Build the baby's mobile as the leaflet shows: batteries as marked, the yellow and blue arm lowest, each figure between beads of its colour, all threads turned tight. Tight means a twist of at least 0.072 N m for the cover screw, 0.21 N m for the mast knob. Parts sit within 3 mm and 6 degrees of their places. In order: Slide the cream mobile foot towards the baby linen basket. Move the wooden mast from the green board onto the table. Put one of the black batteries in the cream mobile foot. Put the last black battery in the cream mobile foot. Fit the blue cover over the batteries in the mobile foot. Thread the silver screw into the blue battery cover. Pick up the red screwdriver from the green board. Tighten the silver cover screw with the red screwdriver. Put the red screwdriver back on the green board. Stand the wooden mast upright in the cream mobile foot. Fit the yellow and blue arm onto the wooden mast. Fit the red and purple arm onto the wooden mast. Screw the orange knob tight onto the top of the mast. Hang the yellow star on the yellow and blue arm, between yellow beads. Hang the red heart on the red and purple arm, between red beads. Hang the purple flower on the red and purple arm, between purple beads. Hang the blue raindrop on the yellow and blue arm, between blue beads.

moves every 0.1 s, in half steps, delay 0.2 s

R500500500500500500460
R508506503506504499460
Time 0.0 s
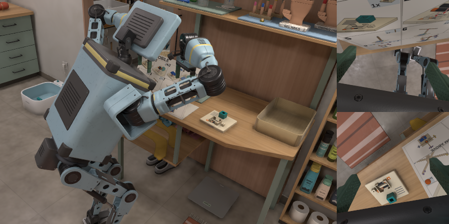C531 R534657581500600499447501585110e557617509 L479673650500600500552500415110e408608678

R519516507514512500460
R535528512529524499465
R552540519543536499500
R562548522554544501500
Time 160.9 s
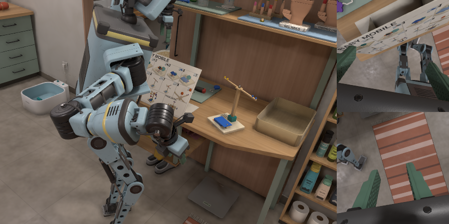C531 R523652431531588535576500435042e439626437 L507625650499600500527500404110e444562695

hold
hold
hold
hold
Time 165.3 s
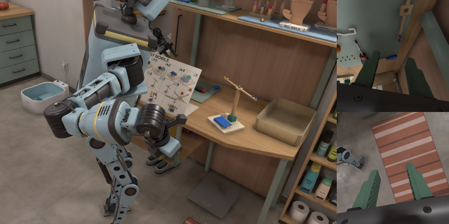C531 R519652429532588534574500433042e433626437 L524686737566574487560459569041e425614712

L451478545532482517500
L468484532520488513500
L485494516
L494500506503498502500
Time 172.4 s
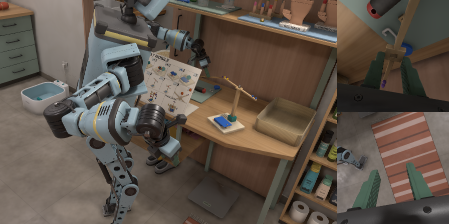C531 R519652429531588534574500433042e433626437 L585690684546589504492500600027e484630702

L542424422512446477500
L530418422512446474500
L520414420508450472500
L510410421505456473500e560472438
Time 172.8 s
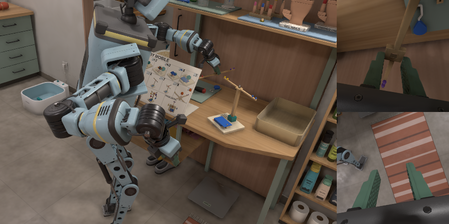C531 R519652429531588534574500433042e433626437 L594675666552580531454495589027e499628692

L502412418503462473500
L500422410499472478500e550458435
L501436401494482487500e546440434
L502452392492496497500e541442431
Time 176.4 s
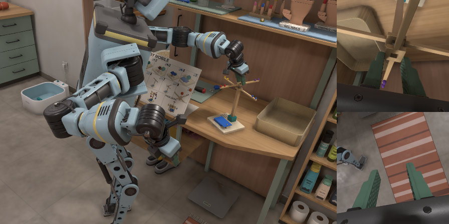C531 R519652429532588534574500433042e433626437 L612657595541588522452500588027e528614629

L500514500
L500516500
L500518500
L500516500
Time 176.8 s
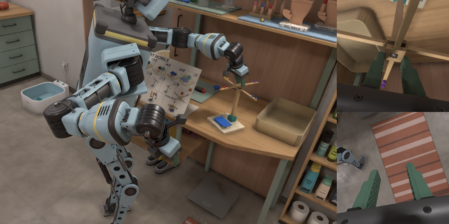C531 R519652429532588534574500433042e433626437 L612660595541588522452500588027e528616629

L500514500
L500514500
L500516500
hold
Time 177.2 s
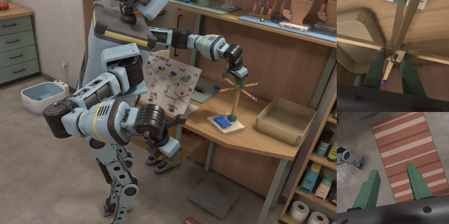C531 R519652429532588534574500433042e433626437 L612661595542588523452500588027e528616629

hold
hold
L501514503500500504515
L501510503
L500500500
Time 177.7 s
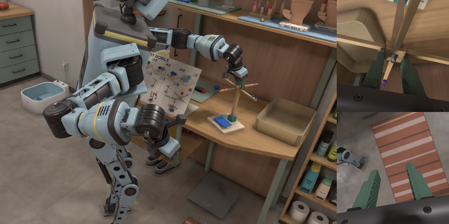C531 R519652429531588534574500433042e433626437 L612662595542588523452500588032e528617629

L497488498
L490472496
L486460496
L485450502500500496500
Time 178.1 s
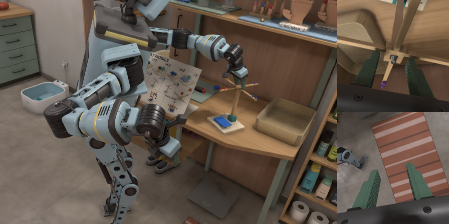C531 R520652429531588534574500433042e433626437 L612661594541588522452500588042e528616629

L484446514501498491500
L489454543502494482500
L498470574503492473500
L505496598502492471500
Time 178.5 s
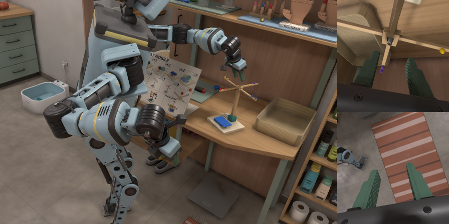C531 R519652429532588535574500433042e433626437 L608650596545586523451502587042e528612635

L510514608502492471500
L506530610501496472500
L501538607503500476500
L489546604505504484500
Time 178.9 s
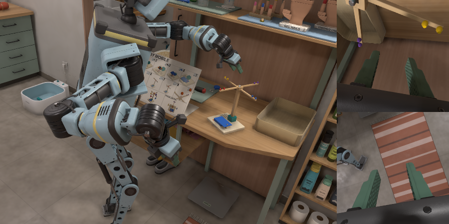C531 R519652429532588535574500433042e433626437 L609651620563572528448513584042e522615662

L476548598505508489500
L462550594507510497500
L451552590508514503500e434514582
L441548583507516507500
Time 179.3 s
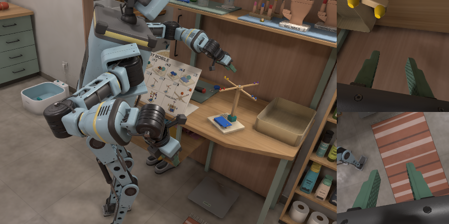C531 R519652429532588535574500433042e433626437 L604661642571566527454514587042e511622681

L430550577506518513500
L422552571507520519500
L416552565505520522500
L412554558502520527500e423490551
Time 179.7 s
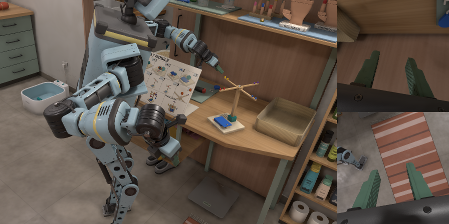C531 R519652429532588535574500433042e433626437 L590672659568570521465506594042e494623697

L408554553500520531500e426486543
L404552548497520536500e431488535
L399552545493516541500e437490529
L394552544492512547500
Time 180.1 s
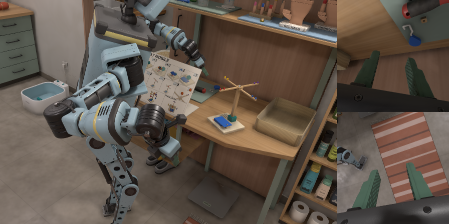C531 R519652429532588535574500433042e433626437 L570683671553584512479499598042e478621707

L394550544491508549500
L397542544490502550500
L404538539491498551500
L427528530493498541500
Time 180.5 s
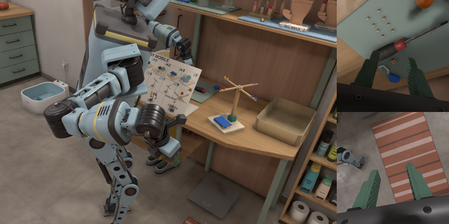C531 R519652429532588534574500433042e433627437 L547694681522597503486500599042e468620711

L451518521496496528500
L474508512498498515500
hold
hold
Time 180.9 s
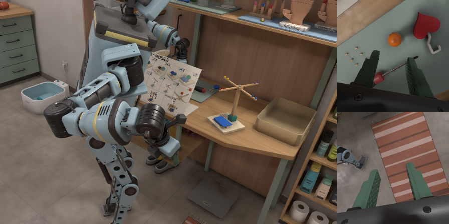C531 R519652429532588534574500433042e433627437 L535698685500600500484500599042e466621711

hold
L500512500
L500526500
L498542499502498501500
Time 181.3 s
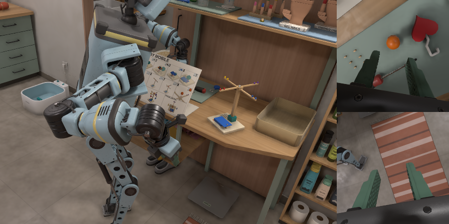C531 R519652429532588534574500433042e433626437 L535699685500600500484500599042e466621711

L498550499e512510496
L498554499
L497550501
L497542501
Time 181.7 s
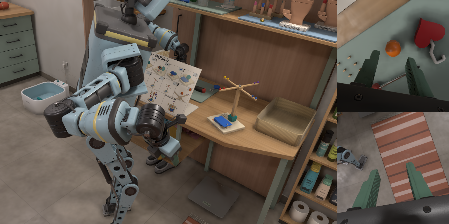C531 R519652429531588534574500433042e433626437 L535707685499600500483500599042e468623710

L500532500
L500522500
L500514500
L500508500
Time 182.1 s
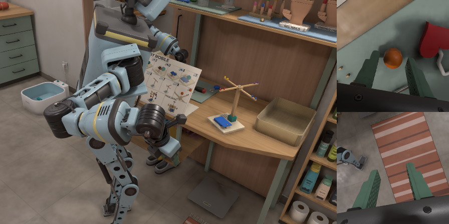C531 R519652429532588534574500433042e433626437 L535716685499600500483500599042e471627709

hold
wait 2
L500500500501500498460
L500500500501500498460
L500500500500500500464
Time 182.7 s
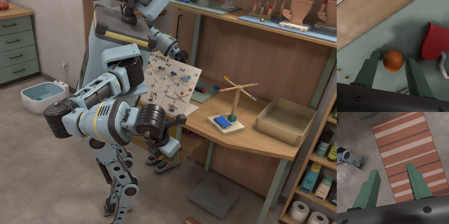C531 R519652429532588534574500433042e433626437 L535717685499600500483500599042e471627709

hold
L500496500
L500488500
L502474501
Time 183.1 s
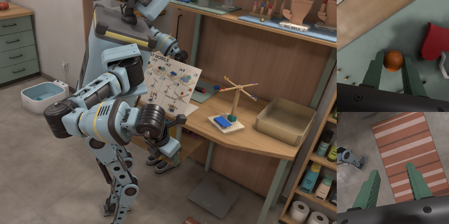C531 R519652429532588534574500433042e433626437 L535717685500600501483499599029e471627709

L501456503
L506442513
L512438529
L520442548
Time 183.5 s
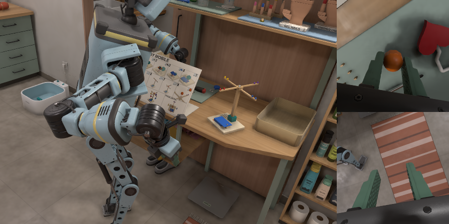C531 R519652429532588534574500433042e433626437 L535710686500600501483499599029e468624710

L526450564
L527460562e508482498
L521474546
L512486526500500500500
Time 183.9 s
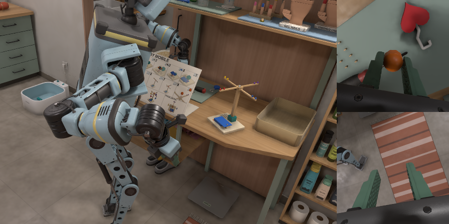C531 R519652429532588534574500433042e433626437 L539699695500600501483499599029e467621711

L503496511
L501498503
hold
hold
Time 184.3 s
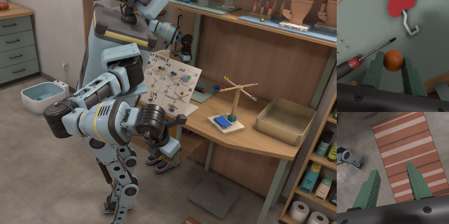C531 R519652429531588534574500433042e433626437 L542695702500600500483500599029e469619710

B499499496
B497496485
B495493468
B492489453
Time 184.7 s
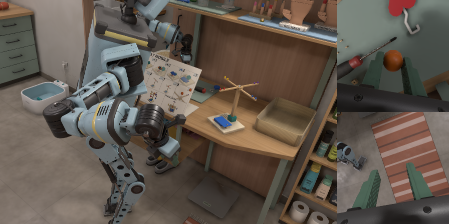C531 R518652428532588534574500432042e433626437 L543696701500600500484500599029e469619710

B489486441
B487484434
B487484431
B487485433
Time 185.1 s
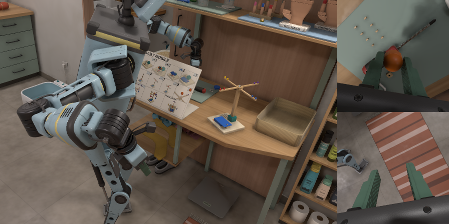C531 R494652414536589529563500422042e414626436 L559696680500600500499500600029e485620702

B489486439
B491489450
B494492464
B497496481
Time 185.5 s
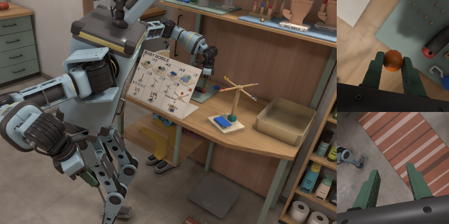C531 R457652401542588521545500411042e379626440 L576695647500600501520499598029e511619682

hold
hold
hold
hold
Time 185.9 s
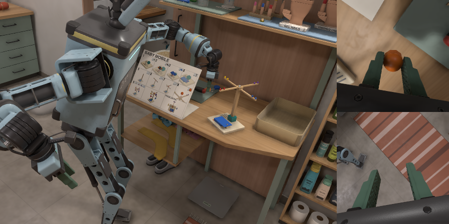C531 R451652400543588519542500409042e375626441 L578696642500600500523500597029e514619679

hold
hold
hold
L511506512502496497500
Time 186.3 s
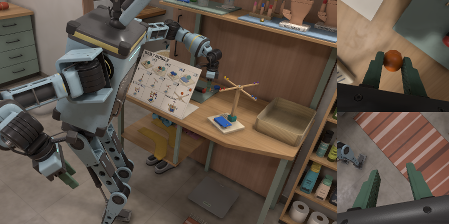C531 R451652400543588519542500409042e375626441 L578695642500600500523500597029e514619679

L525510528505492492500
L547514546510484485500
L568512557514476478500
L587502557516464475500
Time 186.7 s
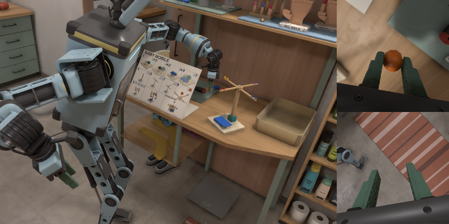C531 R451652400542588519542500409042e375626441 L584697648506600504517495598029e515620678

L596484546516454470500
L597462523515446469500
L594444497511438471500
L581432473508434472500
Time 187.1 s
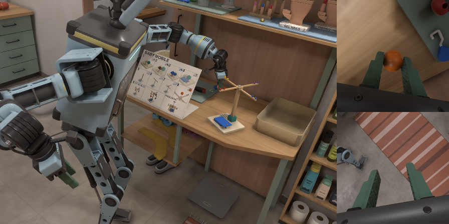C531 R451652400542588519542500409042e375626441 L601696657520596518488485598029e519621674

L566426452507432474500e556474426
L549426437504432474500
L535428425500432474500
L517436416497432475500
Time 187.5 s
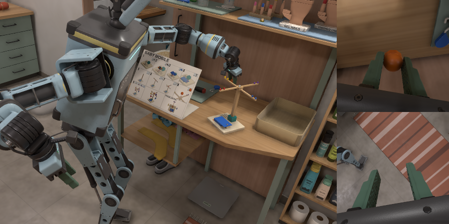C531 R451652400542588519542500409042e375626441 L618680648525590536435488575029e533617656

L505440409493432477500
L496442405489434479500
L489440405486438482500
L482440404481442486500
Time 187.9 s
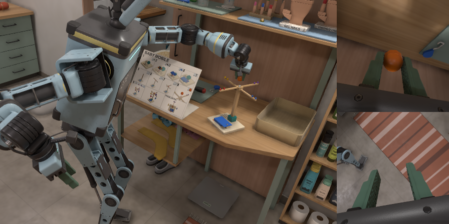C531 R451652400542588519542500409042e375626441 L620666629521588543406505535029e540613641

L480440405476444490500
L481452403467444496500
L482466401461444499500
L484490409457450504500
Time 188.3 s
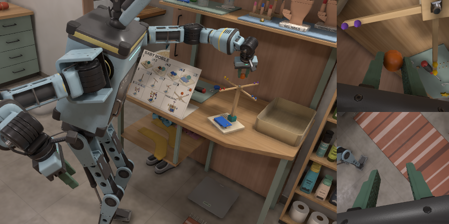C531 R451652400542588519542500409042e375626441 L616654608511594533402515490029e543608628

L487508419456456506500
L490518441465468504500
L493516462475480503500
L497510482487490501500
